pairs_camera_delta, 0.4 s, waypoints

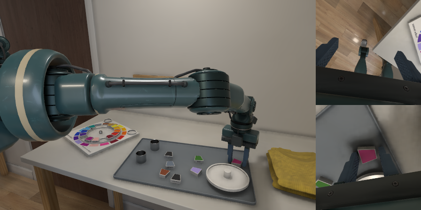R 283 198 736, 2 95 31, 82 16 -55, 39. L -609 -40 869, 2 95 32, 100 -3 2, 110. Base. Camera 450, -2 -95 -32

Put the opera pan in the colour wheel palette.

R: position x=+0 y=+0 z=+0 grip=-12 | L: position x=+0 y=+0 z=+0 | base forward=+0 left=+0 turn_left=+0.0
